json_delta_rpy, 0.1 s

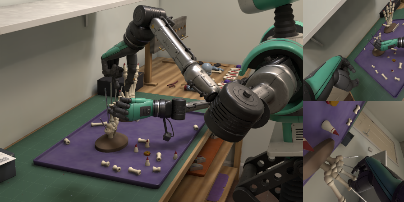R 598 50 138, 98 -20 1, 20 98 4, 9, tips 15 30 124, 15 64 125, 6 44 67, -10 40 61, -22 40 56. L 460 300 304, 0 -1 -100, -94 33 0, 10, tips 15 -29 125, 15 -65 126, 6 -43 74, -10 -41 66, -22 -39 60. Base. Camera -6 1385 644, 31 -90 -31, -94 -34 3

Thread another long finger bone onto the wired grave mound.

{"right": {"position": {"x": -4.0, "y": 0.8, "z": 1.7}, "rotation": {"roll": -0.1, "pitch": 0.2, "yaw": 0.0}, "grip": 0.12, "thumb": {"thumb_x": -0.1, "thumb_y": -1.2, "thumb_z": 0.9}}}
